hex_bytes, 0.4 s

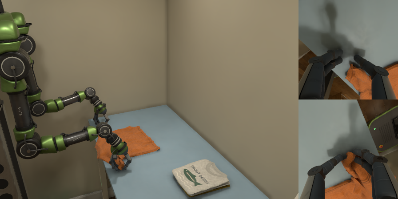R -179 872 1134, 0 100 0, -100 0 8, 26, tips 0 -22 145, 12 21 147, -12 21 147. L -360 871 1615, 0 100 0, 94 -1 -33, 26, tips 0 22 146, 12 -21 147, -12 -21 147. Base. Camera 1693, -1 39 92, 100 3 0

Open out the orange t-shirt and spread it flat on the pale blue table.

83E7CF759800800800C1F8007DE80180081A80180081D8018507CD74E800800800C218008218018007E68018007E6801800800800
